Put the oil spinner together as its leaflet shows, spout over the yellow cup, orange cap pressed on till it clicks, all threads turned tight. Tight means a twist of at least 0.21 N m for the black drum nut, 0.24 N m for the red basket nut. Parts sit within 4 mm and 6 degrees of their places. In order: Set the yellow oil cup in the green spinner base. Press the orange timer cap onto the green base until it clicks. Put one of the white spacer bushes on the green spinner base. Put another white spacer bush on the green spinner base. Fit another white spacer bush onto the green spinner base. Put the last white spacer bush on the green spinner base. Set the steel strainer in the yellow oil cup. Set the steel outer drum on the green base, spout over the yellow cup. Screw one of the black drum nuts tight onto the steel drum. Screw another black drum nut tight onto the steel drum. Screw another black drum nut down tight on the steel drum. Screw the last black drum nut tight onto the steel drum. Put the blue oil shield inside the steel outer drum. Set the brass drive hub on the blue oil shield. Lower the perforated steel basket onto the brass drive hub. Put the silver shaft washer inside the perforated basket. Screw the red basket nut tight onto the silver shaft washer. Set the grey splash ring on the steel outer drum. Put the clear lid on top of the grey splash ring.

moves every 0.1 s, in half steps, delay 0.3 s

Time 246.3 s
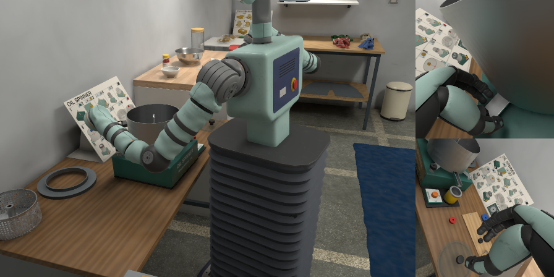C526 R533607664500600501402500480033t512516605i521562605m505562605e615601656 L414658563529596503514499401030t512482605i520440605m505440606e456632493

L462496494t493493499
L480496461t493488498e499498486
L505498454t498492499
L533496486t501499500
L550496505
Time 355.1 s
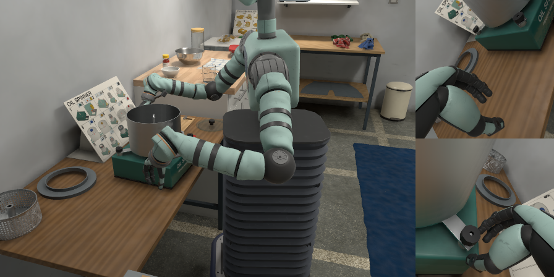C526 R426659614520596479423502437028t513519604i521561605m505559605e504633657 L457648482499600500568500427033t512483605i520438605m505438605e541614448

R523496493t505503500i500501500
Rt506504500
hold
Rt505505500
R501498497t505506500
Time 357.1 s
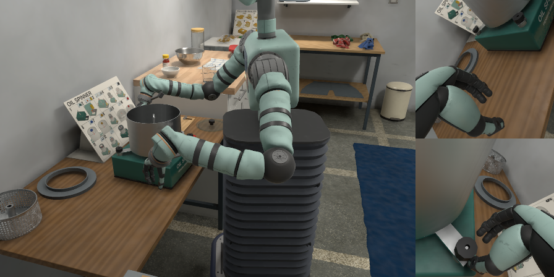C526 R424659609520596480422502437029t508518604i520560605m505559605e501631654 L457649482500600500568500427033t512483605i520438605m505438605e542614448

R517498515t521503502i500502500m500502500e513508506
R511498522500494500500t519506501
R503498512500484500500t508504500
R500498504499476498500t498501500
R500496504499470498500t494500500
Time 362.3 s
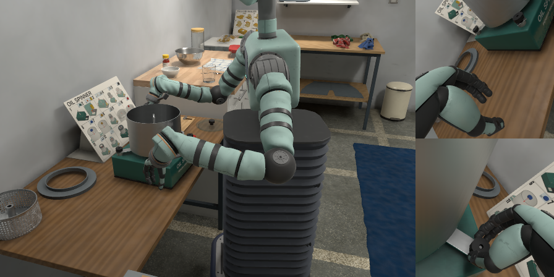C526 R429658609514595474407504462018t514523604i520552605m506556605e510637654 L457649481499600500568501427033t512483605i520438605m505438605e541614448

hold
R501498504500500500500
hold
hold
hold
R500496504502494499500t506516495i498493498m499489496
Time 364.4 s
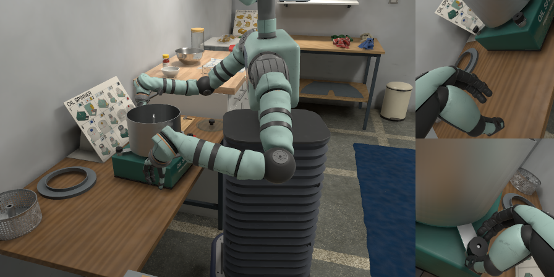C526 R428659609528595489453503412031t513517604i520561605m506561605e495625655 L457649482499600500568500427033t512483605i520438605m505438605e542614448

Ri500497500m500495500
Ri500497500m500500499
Ri500497500
R503498503i500496500
R503498503500510500500t500505500i500499500m500497500
R503498503500520500500t501514497i499495498m499492498
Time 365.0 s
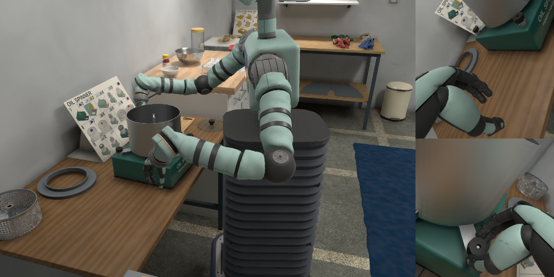C526 R428658609529595491459504409024t513518604i520556605m506556606e493624654 L457649481500600500568500427033t512483605i520438605m505438605e542614448

R503498503498528501500t502522494i499491497m499489496e523520504
R503498503498532501500t502522493i499490497m499488496
R503498503500534500500t503519494i499491497m500491496
R501498504500536500500t504516496i498493498
R503498503500536500500t506518495i498492498m500490496
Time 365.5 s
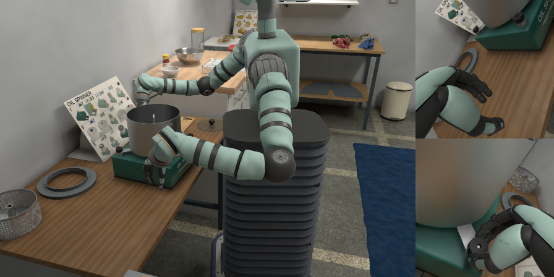C526 R428658609527595487447503415020t512521604i520554605m505554605e496627655 L457648482499600500568500427033t512483605i520438605m505438605e542614448

R503498503500536500500t507520494i498491497m499489495
R503498503500536500500t509520493
R503498503500536500500m499488495
R503498503500536500500t512519494i498491497e524522490
R503498503500534500500
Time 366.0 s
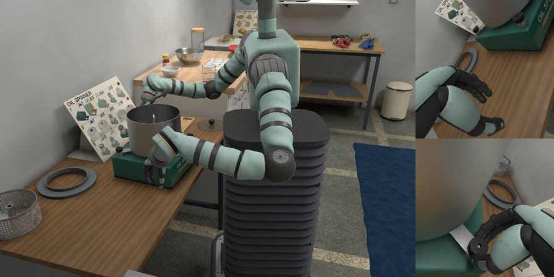C526 R428658609521595479422504438019t508523604i520553605m505555605e503632657 L457649482500600500568500427033t512483605i520438605m505438605e542614448

R501498504500530500500t515519494i497490496
R501498504501522502500
hold
R500498506500504500500i498492497m499486493
hold
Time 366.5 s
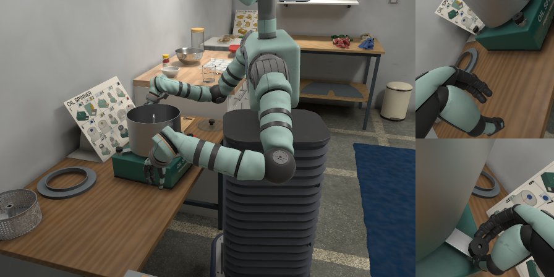C526 R429658609514595473407504465019t509523604i520553605m505556606e509636656 L457649481499600500568500427033t512483605i520438605m505438605e542614448

hold
R501498502500500500500
hold
hold
hold
R503498501500500500500
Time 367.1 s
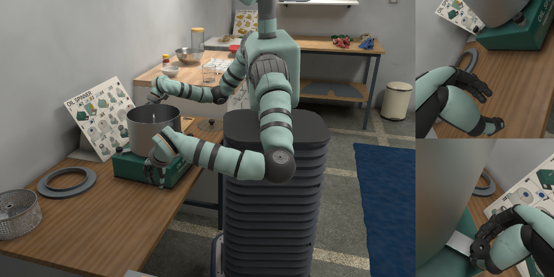C526 R429658609512595473405503468019t511522604i519552604m505556605e510637655 L457648481499600500568500427033t512483605i520438605m505438605e541614448

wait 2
Rt510520493i499493498m500486494
Ri499494498
Rt505510498i499497499m500493498
Rt499500500i499500500m499500500
Rt499499500i500501500m499501500
R501498502t500499500i500502500m500501500
Rt501498500i500502500m500502500
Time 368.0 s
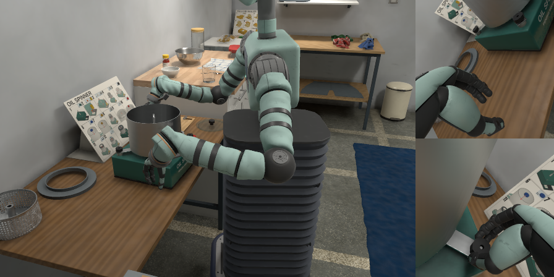C526 R429658609513595473405503468020t512522604i519552604m505556605e510637655 L457648482499600500568500427033t512483605i520438605m505438605e541614448

Rt501497500i500503500m500503500
Rt501496500i500507500m500504500
hold
Rt501499501i500505501
hold
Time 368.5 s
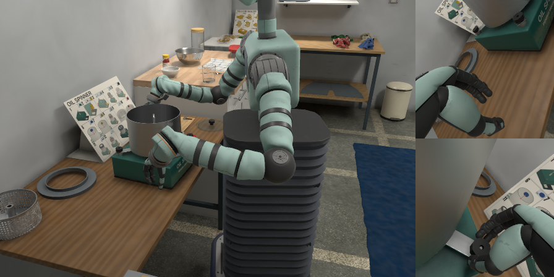C526 R429658609513595473405503468026t511519604i519555605m505559605e510637655 L457649482499600500568500427033t512483605i520438605m505438605e541614448

Rt501500500m501500500
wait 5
R503496503500502500500
hold
R503498503
hold
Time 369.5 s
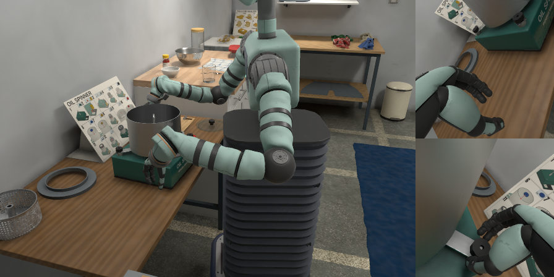C526 R429658609513595473405503468033t512516604i519562606m506562605e510637655 L457648482499600500568500427033t512483605i520438605m505438605e542614448

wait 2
R500496504500492500500
R499496507500482500500
R500498504500472500500
R501498502500466500500
R501496502500464500500
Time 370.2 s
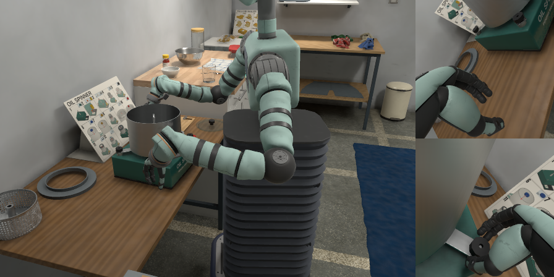C526 R429658609514595473406504465033t512516604i519562606m506562605e510637656 L457648482499600500568500427033t512483605i520438605m505438605e542614448

R500498500500464500500
R500498500498464501500
R500496500498466501500
R502496499500466500500
R502496499500464500500
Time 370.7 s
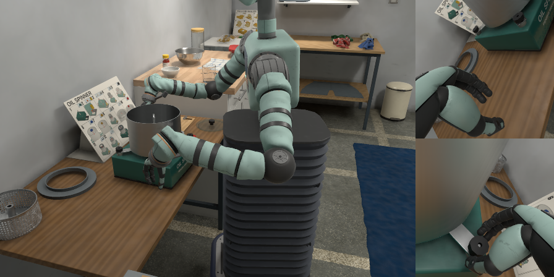C526 R428659609521595479423504436033t512516604i519562606m506562605e504632658 L457648482499600500568500427033t512483605i520438605m505438605e542614448

R501496502500464500500
R500496500500468500500t500502500i501496500m500497500
R502498499500474500500t500505500i501494500m500495500
R503498501500482500500i500494500m500495500
R503496501500490500500t500504500i500494500m500495500
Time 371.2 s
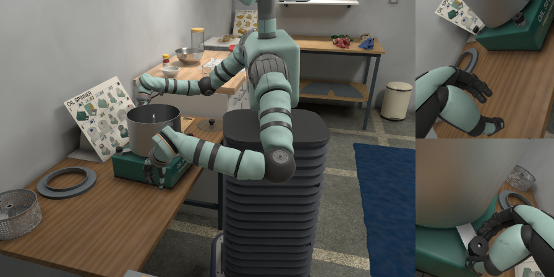C526 R428658609527595487449503414033t512516604i519562606m506562605e496626656 L457648482499600500568500427033t512483605i520438605m505438605e542614448

Rt500504500i500494500
Rt501500500i500498499m500499499
Rt501509498i499495498m499495498
Rt502517495i498491497m499491496
R501496504500502500500
R501496504500510500500i498490497m500491497
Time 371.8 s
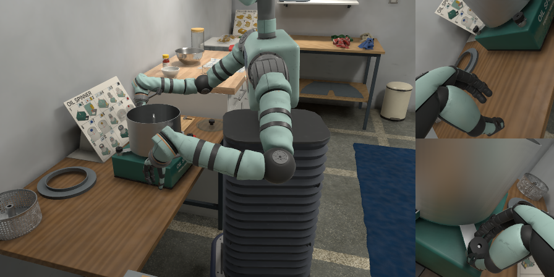C526 R428658609529595491459503409023t513520604i521555606m506557605e493624655 L457649481499600500568500427033t512483605i520438605m505438605e542614448

R501496504500520500500
R501496504500528500500t502517495m500491497e521520504
R501496504501532502500t503518494i498489496m500490496
R503496503501536502500t503515496i499490497m500492497
R503498503500536500500
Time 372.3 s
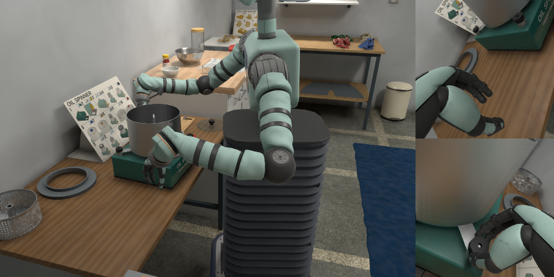C526 R428658609528595488450504414020t512522604i520555605m505556605e494625656 L457649481500600500568500427033t512483605i520438605m505438605e542614448

R503498503498536501500t506517495i498490497m499491497
R503498503498536501500t508520494i497489497m499490496
R503498503500536500500t509522493i497488496m499489496
R503498503500536500500
R501498504500536500500t512521493m499488495
